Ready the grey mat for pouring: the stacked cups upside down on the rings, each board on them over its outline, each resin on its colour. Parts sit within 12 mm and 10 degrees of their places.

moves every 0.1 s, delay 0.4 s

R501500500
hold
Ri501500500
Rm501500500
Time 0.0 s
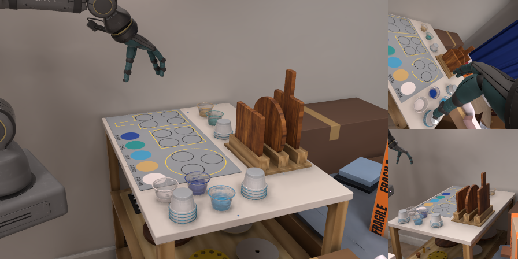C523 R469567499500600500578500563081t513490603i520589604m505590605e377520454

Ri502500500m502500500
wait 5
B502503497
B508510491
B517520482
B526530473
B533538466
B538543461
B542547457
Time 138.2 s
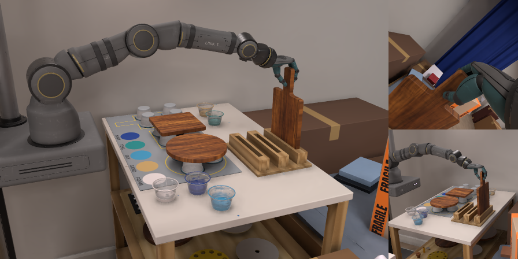C523 R578588568538591515585459533012t512523604i519550603m505546606e465551526

R438468503489478522500
R434477508489474519500
R434483512490471516500t497525489i499493498
R434489515490470514500
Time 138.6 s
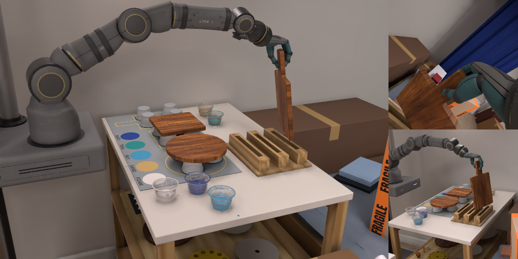C523 R569574567527595513586470540009t517527604i519552604m504545605e460540525

R435493517490469512500
R436496519489468511500t496525489
R437497520489468510500
R439499520488468510500
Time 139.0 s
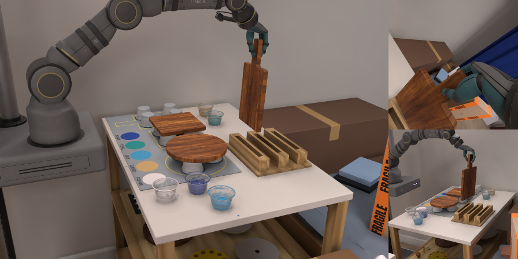C523 R551568569508599507578490561009t517527604i519552604m505545605e455531522

R440500521487468509500t495525488i500494498m499484490
R441501522486468508500
R443503522485468506500
R444504522485468505500
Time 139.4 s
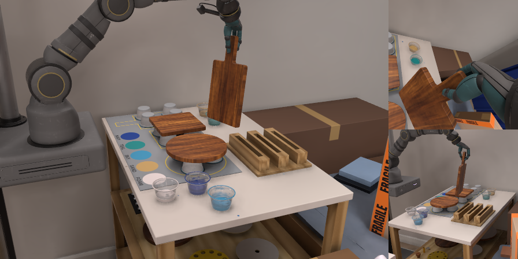C523 R529566575495600494551507586009t517526604i519551604m505545605e450526522

R445505522484469504500t495526488i500496499
R446506523484469502500
R447507523483469501500
R448509523483469500500
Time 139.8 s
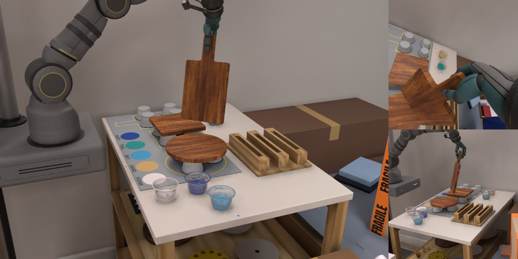C523 R513566580492598480523522595009t515526604i519550604m505545605e446524525

R450510523483469498500
R451511523484470497500
R452512523484470495500
R453513523484470494500
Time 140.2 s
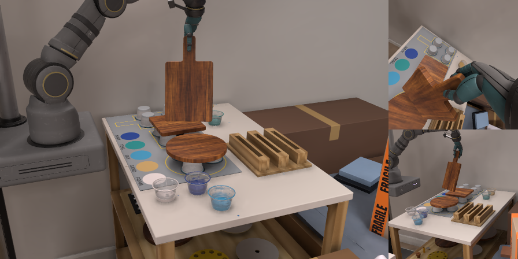C523 R495569588502592460487540591010t513526604i519550604m505546605e443524530

R455515523484470492500t497526488i500498499m498481488
R456516523485470491500
R457517523485470490500
R459518523486471488500e471507522
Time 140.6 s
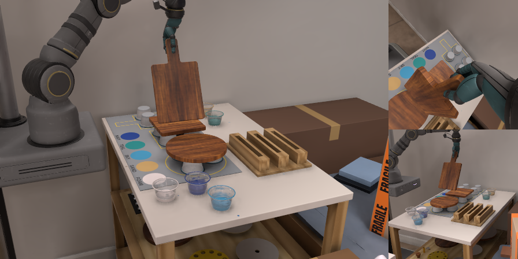C523 R480572594520583449462555574010t512526604i519550604m505547605e438525537

R460519523487471487500
R462521523488471486500
R463522522489470485500
R465523523490470484500
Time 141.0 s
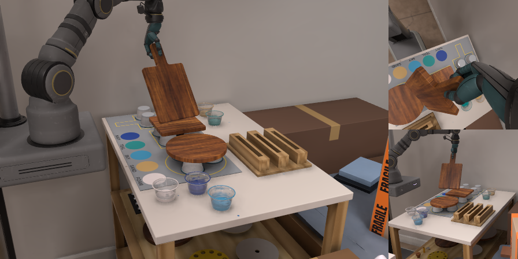C523 R467577602544572447448569550010t511526604i520550603m506547605e431527544

R466524523491470483500t501526489i500499500m498481489
R468526523492471482500
R469527523494471482500
R471528523495471481500m498479488
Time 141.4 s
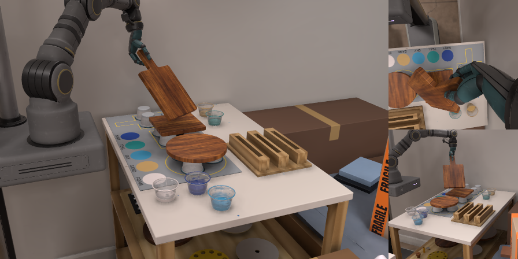C523 R458583608566559454447580527010t510525604i520549603m506547605e422529550

R472529523497471481500
R474530523498471480500
R476531523500471480500
R477531523501471480500t502527488i499500500m498480489
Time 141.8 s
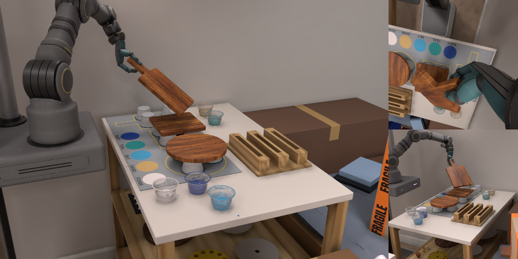C523 R447592617589540477459591502011t510525604i520550604m505548605e414531553

R478530523503472480500
R480527520503475483500
R484522516503479486500
R490514510503486490500
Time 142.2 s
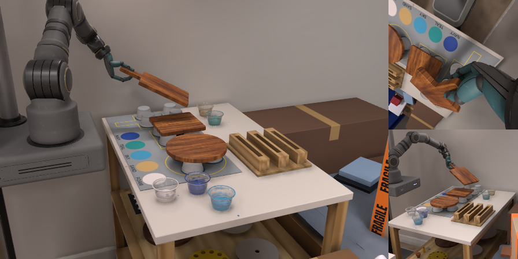C523 R439601626598521506480597491011t510525604i520549603m506548605e405534556

R496507505502492494500
R499502502
hold
hold
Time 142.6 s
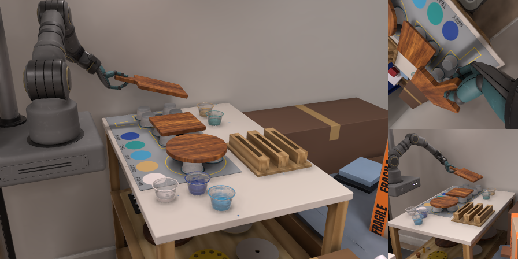C523 R433609633595504531499600491011t511525604i519550604m505548606e398538558

R501499499501500498500
hold
hold
hold
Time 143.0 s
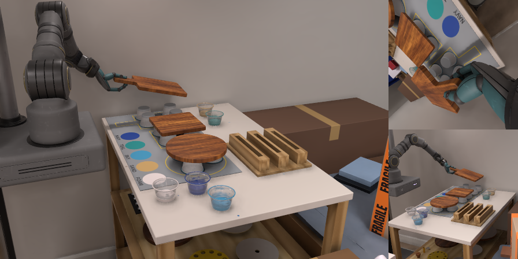C523 R432610634593501536502600492011t511525604i519550604m505548606e396539558

hold
Rt503527488
R501498499501500498500
R502498499
Rt501527488m498479487
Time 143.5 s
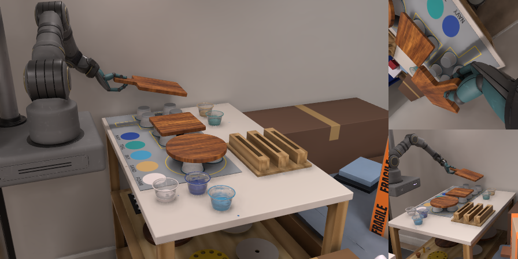C523 R432610634593501536502600492011t511525604i519550604m505548606e396539558

hold
hold
R503511499497497497500t498526488i500496499m498478486
R504523498494494496500
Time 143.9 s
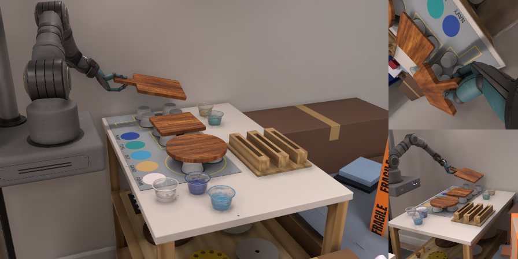C523 R432610634593500536503600493011t514525604i519551604m505548606e396539558

R506536498491491495500
R506542498491489494500
R504543497493491495500
R501541497
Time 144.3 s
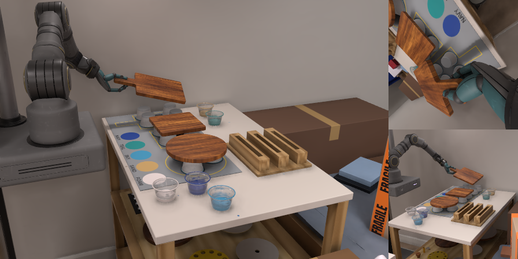C523 R433611634593500537504600492011t514525604i519552604m505547606e396539558

R498537497498497498500
R497534498
R498530498
R499526498
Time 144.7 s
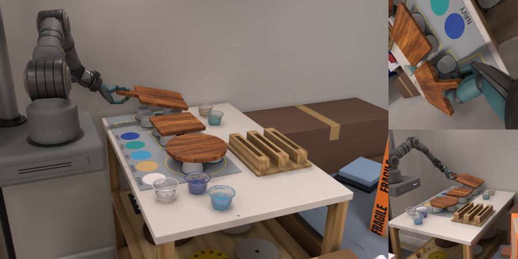C523 R434624634589499546509598483011t514525604i519552604m505547605e395545561

R499523498
R499521499
R500515499t499524489i500497499m498477485
R500508499500500501500
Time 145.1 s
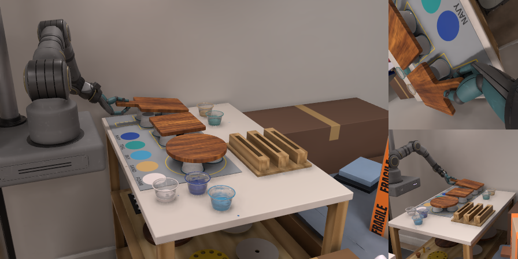C523 R433633634588499547511598482011t513526604i519551604m505548606e394553564

hold
hold
hold
R501500499t499512496i500498499m499488493
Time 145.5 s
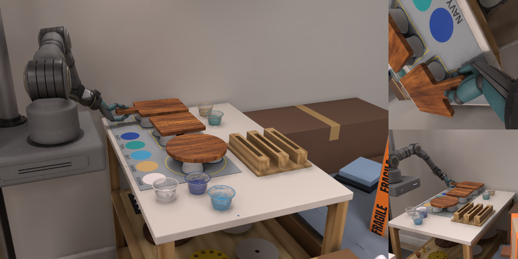C523 R433641633588499548511598482010t512527603i520552604m505548606e393559565

Rt500501500i500501500m500499500
Rt500499500m500501500
Rt500499500i500502500m500502500
Rt500499499i500503500m500502499
Rt500498499i500503500m500503499
Rt500494501i500507501m500510500
Rt500493501i500505501
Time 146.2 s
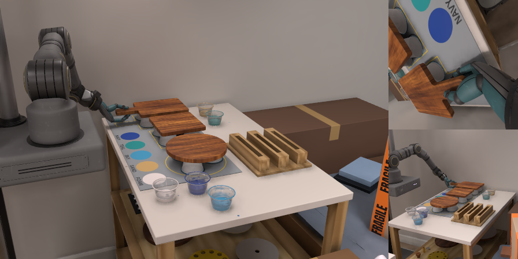C523 R433641633588499548510598482013t512525604i520553604m505549606e393559565

Rt501496501i500503501m500507500
hold
R493500497
R481500492
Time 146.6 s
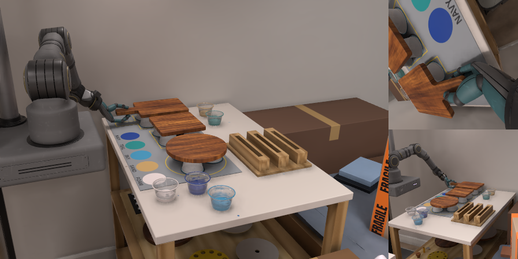C523 R433641633588500548510598482019t512523603i520556604m505553605e393559565

R464499486
R450498481
R450488480499501501500
R463471483499503502500
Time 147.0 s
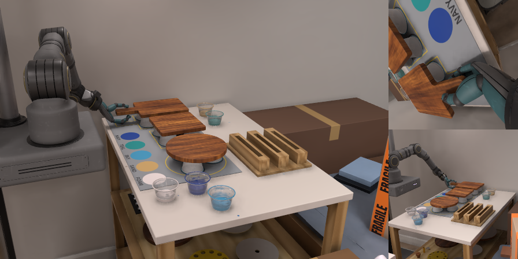C523 R433641633588499548510598482028t513519604i520560605m505560605e393559565

R483461487497509505500
R502463490495517509500
R517472491493526514500
R527482491492533518500
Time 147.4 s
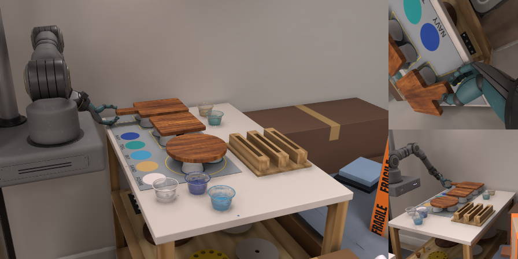C523 R420641628588500548510598482028t513519604i520560605m505560605e387557563

R532488491492537521500
R535492490493539523500
R536493490495539524500
R537493489497539525500
